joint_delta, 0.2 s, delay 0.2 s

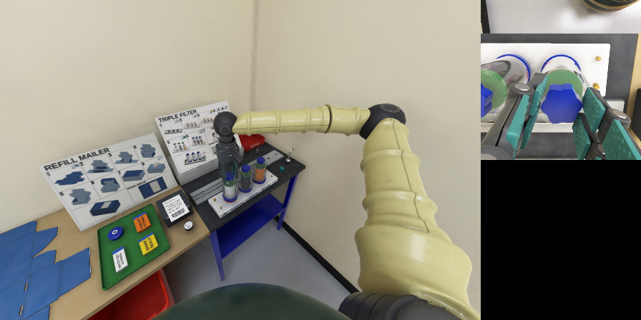R joints 104 45 81 120 99 86 -112, 624 -118 986, 0 0 -100, -8 100 0, 39. Torso joints 604. Base. Head -16 39. Camera 132 -25 1464, 75 -22 -63, -28 -96 0

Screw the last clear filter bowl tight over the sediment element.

R519497476501505484961487 B500500500
